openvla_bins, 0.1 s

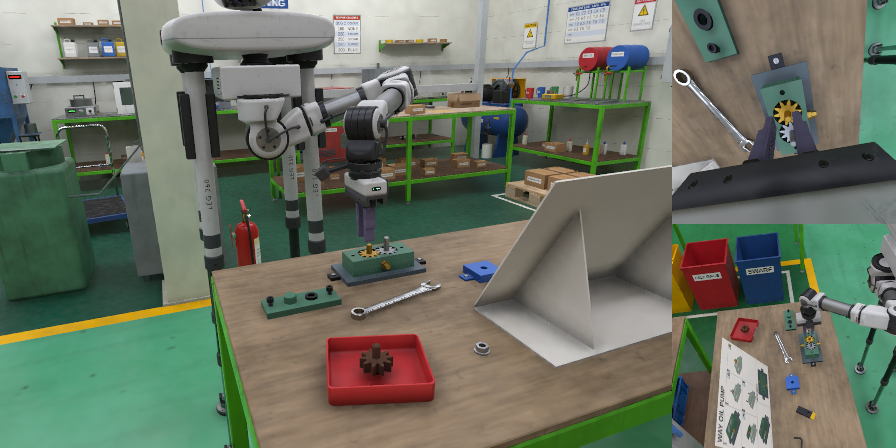R 62 19 963, 4 95 31, -34 -28 90, 24. Base. Camera 414, -3 -95 -31

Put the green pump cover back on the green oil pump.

114 132 114 128 128 128 148 128 128 128
